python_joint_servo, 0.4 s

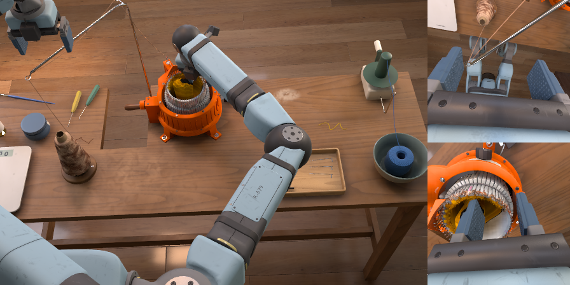R joints 79 33 -79 70 69 -91 -121, 761 -298 933, 12 -14 -98, -40 -91 8, 48. L joints 115 14 -95 75 -67 98 -118, 628 28 1228, 0 0 -100, 0 -100 0, 94. Torso joints 249. Camera -176 -382 2021, 55 4 -84, -2 -100 -6
right.servo_j([1.370, 0.573, -1.374, 1.228, 1.202, -1.581, -2.103])
right.gripper.move(0.048)
left.servo_j([2.012, 0.243, -1.656, 1.308, -1.163, 1.704, -2.066])
left.gripper.move(0.094)
torso.move(0.249)

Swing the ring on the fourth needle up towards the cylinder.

right.servo_j([1.352, 0.524, -1.300, 1.128, 1.296, -1.631, -1.911])
right.gripper.move(0.010)
